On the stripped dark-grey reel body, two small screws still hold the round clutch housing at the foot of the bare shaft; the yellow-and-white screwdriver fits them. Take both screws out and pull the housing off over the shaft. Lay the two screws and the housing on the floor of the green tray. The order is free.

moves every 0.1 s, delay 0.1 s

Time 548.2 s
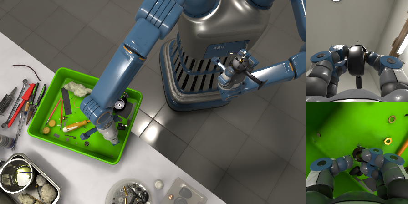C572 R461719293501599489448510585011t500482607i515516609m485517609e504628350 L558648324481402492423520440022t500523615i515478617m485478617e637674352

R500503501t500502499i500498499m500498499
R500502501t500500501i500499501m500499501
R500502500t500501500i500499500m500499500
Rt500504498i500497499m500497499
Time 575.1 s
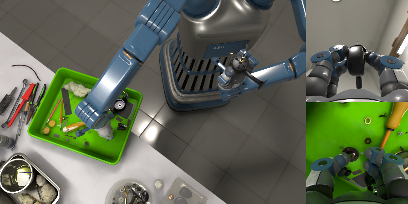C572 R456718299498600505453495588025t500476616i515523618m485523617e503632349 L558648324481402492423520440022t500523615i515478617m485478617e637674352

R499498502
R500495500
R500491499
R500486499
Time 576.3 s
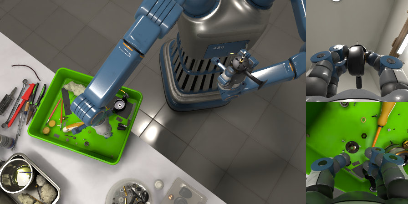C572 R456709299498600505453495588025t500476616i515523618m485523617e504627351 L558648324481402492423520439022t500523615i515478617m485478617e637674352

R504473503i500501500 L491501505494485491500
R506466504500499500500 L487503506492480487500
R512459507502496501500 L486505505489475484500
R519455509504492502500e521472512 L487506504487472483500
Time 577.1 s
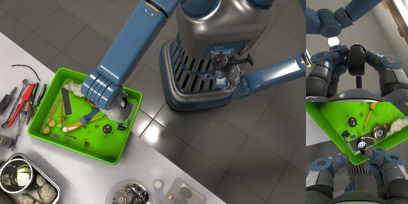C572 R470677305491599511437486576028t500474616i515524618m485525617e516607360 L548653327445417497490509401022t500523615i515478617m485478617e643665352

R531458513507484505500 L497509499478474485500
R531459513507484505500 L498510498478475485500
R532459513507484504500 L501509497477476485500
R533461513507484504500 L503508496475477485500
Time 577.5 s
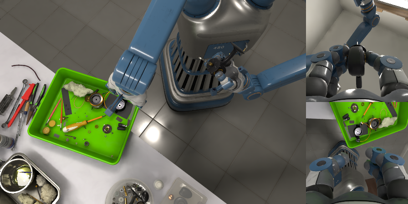C572 R483659311480597517422474557028t500474616i515524618m485525617e525595370 L547658326427431498527474407023t500523615i515478617m485478617e648658354

R537465514507484505500 L505508494474478485500
R542470514508483505500 L507507494474478486500
R546477513508483504500 L509506493473479486500
R549483513507484504500 L511506492473481486500
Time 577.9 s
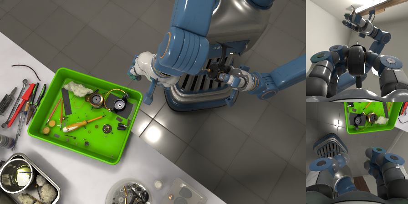C572 R500644317469593520412464532028t500474616i515524618m485525617e532588380 L550661323415448495544435438023t500523615i515478617m485478617e654650357

R550488513507484505500 L510504492476484487500
R550490514507484505500 L510503493480486489500
R551490513507485504500 L509502495484489492500
R551491513506485504500 L506501496488492494500
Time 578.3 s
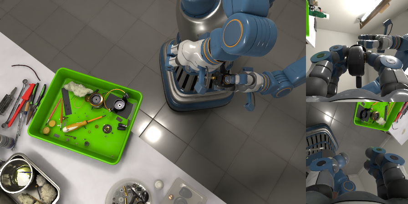C572 R523639322457588520411455506028t500474616i515524618m485525617e539584388 L555663320408462489540411476023t500523615i515478617m485478617e659643361

R551498512506486504500 L504500497492495496500
R549505511505488503500 L503499499495497498500
R541512508503493501500 L502500499497499499500
R532518506502497500500 L500499500
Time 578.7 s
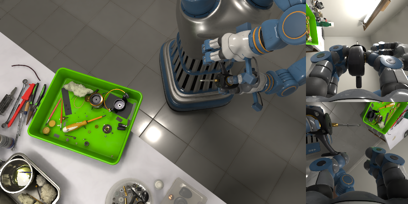C572 R545639327449584518414451485028t500474616i515524618m485525617e548584391 L556664318407466487536407489023t500523615i515478617m485478617e661641362

R524520503
R518517502
R512512502
R508508501
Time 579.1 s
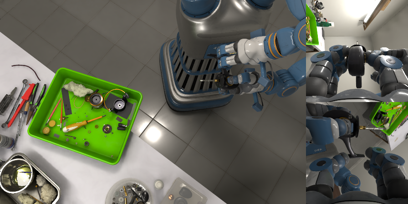C572 R554647329448584518415451483028t500474616i515524618m485525617e555586390 L556664318407466487536407489023t500523615i515478617m485478617e661641362

R504504501
hold
hold
hold
R499503501
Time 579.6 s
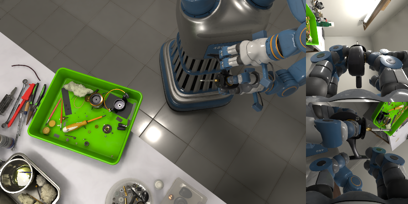C572 R556649329449584518414451483028t500474616i515524618m485525617e557587390 L556664318407466487536407489023t500523615i515478617m485478617e661641362

R497507502
R495510502
R494511503
R494512503
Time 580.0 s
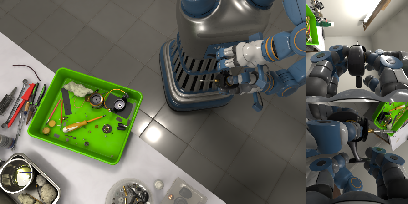C572 R554652330449584518414451483028t500474616i515524618m485525617e556586390 L556664318407466487536407489023t500523615i515478617m485478617e661641362

R495511503
R496509502
R497506502500500501500
R498504501
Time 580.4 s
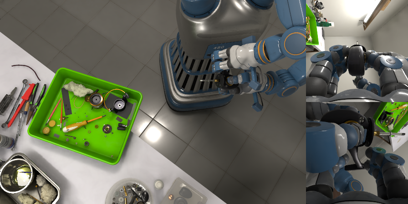C572 R552657330448584518414451483028t500474616i515524618m485525617e556586390 L556664318407466487536407489023t500523615i515478617m485478617e661641362

R499502501
hold
hold
hold
Rt500504500i500495500m500495500
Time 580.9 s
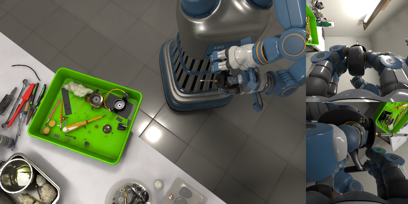C572 R552658331448583518415450483028t500474616i515524618m485525617e556586390 L556664318407466487536407489023t500523615i515478617m485478617e661641362

hold
Rt500504500i500494500m500495500
Rt500505500i500494499m500494499
Ri500494499m500499499
Rt500499500i500494500
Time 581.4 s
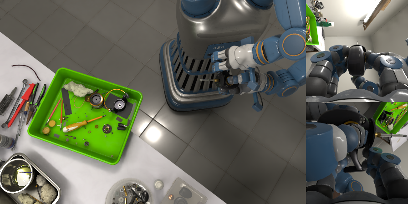C572 R552658331448583518415450483018t500479616i515518617m485520618e556586390 L556664318407466487536407489023t500523615i515478617m485478617e661641362

Rt500499500i500495501
Ri500494503m499500500
Ri500493501
Ri500492499
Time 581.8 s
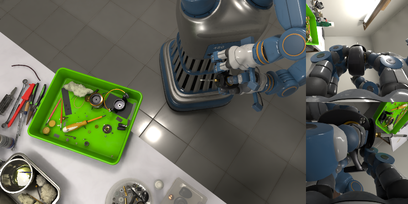C572 R552658331448583518415451483017t500478616i515514621m485521617e556586390 L556664318407466487536407489023t500523615i515478617m485478617e661641362

Rt500503499i500495498m499498500
Rt500507497i500494496m499495498
Rt500511495i500491494m500492496
Rt500512493i500491493m500491495
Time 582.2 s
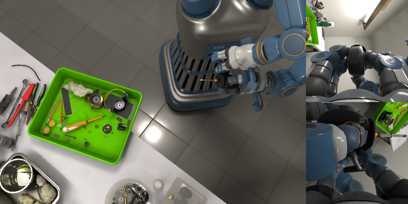C572 R552658331448583518415450483012t500479616i515508620m485520617e556586390 L556664318407466487536407489023t500523615i515478617m485478617e661641362

Rt500512493i500491494m499491496
Ri500489494m498493497
Rt500512493i500487493m498492496
Rt500513493i500485492m498490496
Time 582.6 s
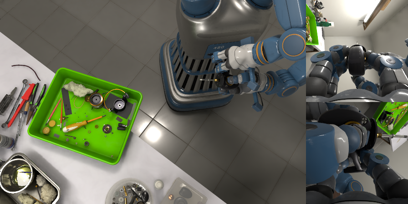C572 R552658331448583518415450483010t500481615i515509620m486518616e556586389 L556663318407466488536407489023t500523615i515478617m485478617e661641362

Rt500515491i500483490m498489494
Rm498489495
Rm498490495 L500500501500499500500
hold
hold
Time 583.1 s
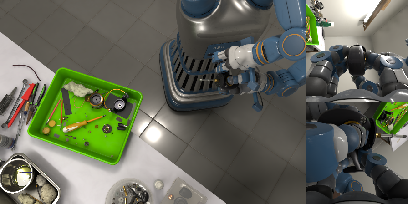C572 R552658331448583518415450483009t500481615i515508620m486517616e556586389 L556664318407466487536407489023t500523615i515478617m485478617e661641362

Lt500492496i498507497m502506497
Lt500500499i500501500m500501500
Lt500501500i500499500m500499500
Lt500501500i499498500m501498500
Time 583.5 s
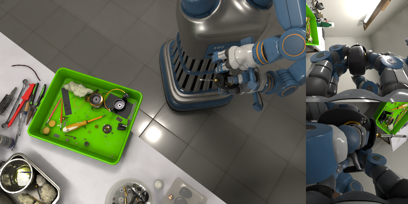C572 R552658331448583518415450483009t500481615i515508620m486517616e556586389 L556664318407466487536407489025t500525616i516478617m484477617e661641362

Lt500501500i499498500m501498500
L500500500t500502500i499497500m501497500
Lt500509500i499491500m501490500
Rt500512494i500487493m497494497 Lt500509500i499490500
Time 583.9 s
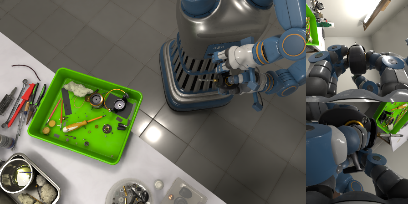C572 R552658331448583518415450483009t500481615i515508620m486516616e556586390 L556664318407466487536407489030t500527616i516475617m485474617e661641362

Rt500510495i500488494m497495498 Li500493500m500493500
Lt500503500i500496500
Rt500511494
hold
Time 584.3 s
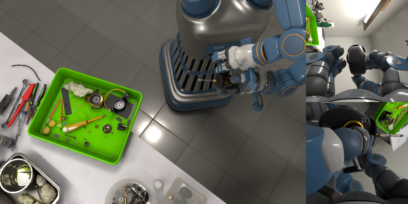C572 R552658331448583518415451483009t500481615i515508620m486517616e556586389 L556664318407466487536407489045t500535616i515467617m485467617e661641362

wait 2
R495498500 L505501501
R490497500 L512504502
R483495499t500512494i500487493m497494497 L520507504
R477494497499502499500t500511494i500488493m497495497 L527509505
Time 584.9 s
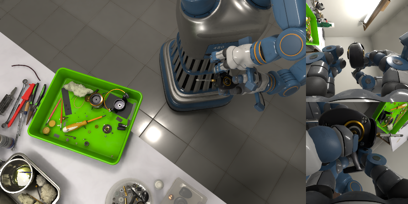C572 R550657331448583518415451483009t500481615i515508620m486517616e555586390 L559665319407466486536407489046t500535616i515466617m485466617e662641363

R472495494497509498500 L534511506
R469498490495516498500t500513493i500486492m497494496 L540512507
R471502487494521498500t500514492i500485492m497492496 L542511509
R473505486494524497500t500516490i500484490m497491495 L542509512
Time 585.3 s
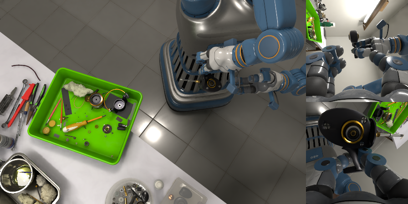C572 R538656328452585522412452496009t500481615i515508619m486517616e549585388 L573669321407466486536407489046t500535616i515466617m485466617e670641369

R474506485493525497500 L542507513
R473507485492525498500t500514491i500482489 L542506514
R473508486492525498500t500513492i501480488 L542506515
R473508486493525498500 L541506514
